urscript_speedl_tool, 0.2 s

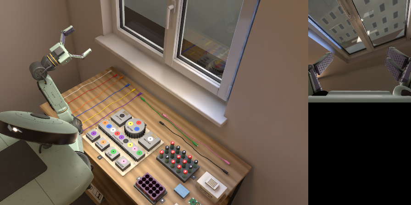R -299 781 1161, 76 -38 53, -65 -46 60, 120. Base. Camera 2170, 3 71 70, 100 -4 0

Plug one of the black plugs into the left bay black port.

speedl(in_tool([0.116, -0.046, 0.010, -0.59, 1.09, -0.21]), a=5)
rq_move(0)
set_base([0.000, 0.000, 0.00])
